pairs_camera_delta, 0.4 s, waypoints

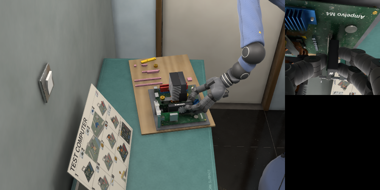R 211 45 1529, -75 56 37, 15 67 -72, 11, tips 0 -17 176, 15 17 178, -15 16 178. Base. Camera 1939, -3 -74 -67

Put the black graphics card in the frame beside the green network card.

position x=+0 y=+0 z=+0 rotation rx=-0.1 ry=+0.0 rz=+0.0 grip=+5 thumb thumb_x=+0 thumb_y=-3 thumb_z=+0 index index_x=+0 index_y=+3 index_z=+0 middle middle_x=+0 middle_y=+4 middle_z=+0 | base forward=+0 left=+0 turn_left=+0.0
